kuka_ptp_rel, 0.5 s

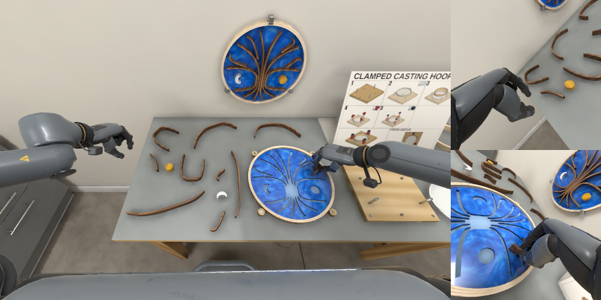R joints 5 98 -36 120 112 -20 -39, 453 -345 46, 6 7 -100, 71 70 10, 0, tips 16 39 123, 24 54 125, 6 54 124, -13 42 57. L joints 61 109 -93 134 46 -25 54, 481 326 133, 0 -1 -100, -97 26 0, 10, tips 17 -28 124, 25 -65 125, 6 -44 75, -13 -41 66. Torso joints 745. Base. Camera 123 -1 611, 59 -1 -81, -2 -100 0

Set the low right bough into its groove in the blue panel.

R: PTP_REL {A1 0.26, A2 -1.77, A3 -1.14, A4 -0.83, A5 -2.27, A6 0.19, A7 0.65}
L: PTP_REL {A1 -0.01, A2 0.05, A3 -0.01, A4 0.02, A5 -0.02, A6 0.04, A7 0.00}
L: GRIP(10.6)
